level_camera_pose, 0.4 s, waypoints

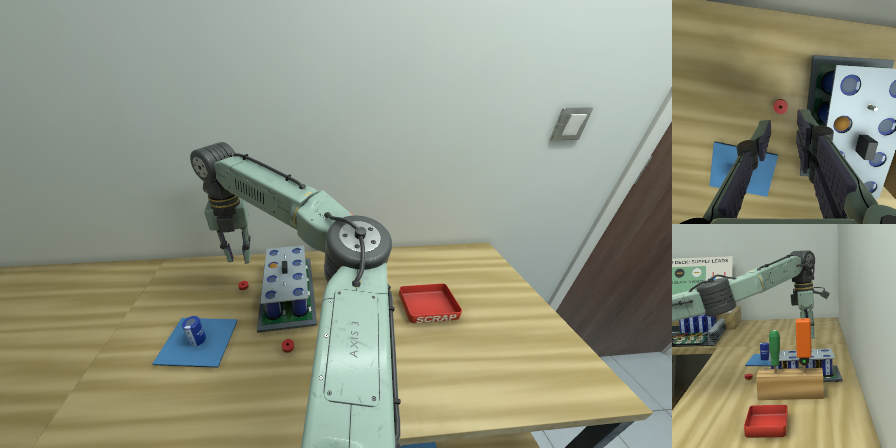R -250 429 557, -1 100 5, 98 0 20, 30. Base. Camera 552, 0 52 85, 100 0 0
R437607389499600505598500520030 B500500500

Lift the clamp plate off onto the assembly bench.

R453603388494590543599499517030
